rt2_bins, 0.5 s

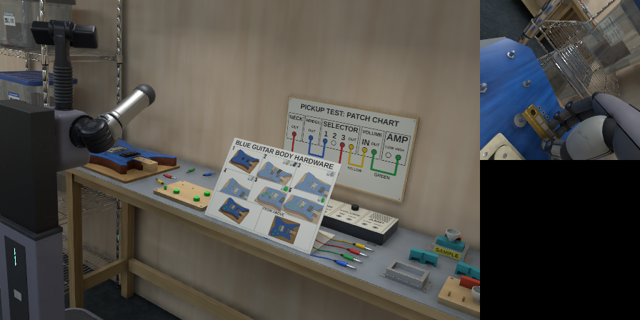R 442 219 93, 0 1 -100, 1 100 1, 10, tips 13 28 105, 19 51 105, 5 50 105, -9 37 47. Base. Camera -936 -1417 655, 80 52 -28, 56 -82 8

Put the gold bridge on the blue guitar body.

0 128 128 122 131 127 130 255 128 128 128 128 128 128 128 128 128 128 128 128 128 128 128
